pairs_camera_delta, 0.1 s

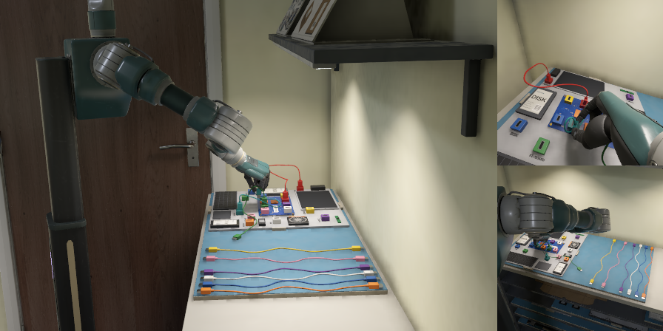R 32 73 1957, 6 79 62, 100 -3 -6, 4, tips 15 33 124, 15 60 126, 6 45 63, -10 43 57, -22 42 51. Camera 593, -3 -97 -23

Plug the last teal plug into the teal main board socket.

position x=+9 y=-9 z=-3 grip=-4 thumb thumb_x=+1 thumb_y=+8 thumb_z=-2 index index_x=+1 index_y=-10 index_z=-3 middle middle_x=+0 middle_y=+0 middle_z=+0 ring ring_x=+0 ring_y=+0 ring_z=+0 little little_x=+0 little_y=+0 little_z=-1
